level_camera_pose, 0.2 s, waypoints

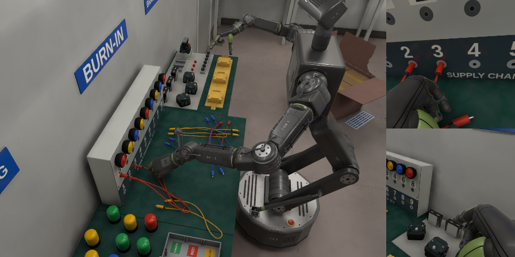R 158 795 1524, -23 83 -51, -95 -31 -6, 72, tips 15 -12 123, 16 105 124, 6 44 75, -10 40 66, -21 39 60. L -136 1012 860, -12 90 41, 96 0 29, 10, tips 18 -29 107, 17 -65 108, 6 -43 75, -10 -40 66, -22 -39 60. Base. Camera 1030, 0 67 74, 100 -1 0
R540699631477583449405469494072t500500500i500500500m500500500r500500500l500500500 L466753465488590541596500529010t500500500i500500500m500500500r500500500l500500500 B500500500

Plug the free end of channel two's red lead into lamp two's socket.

L465756467487590541595500530011l501500500 B500501500
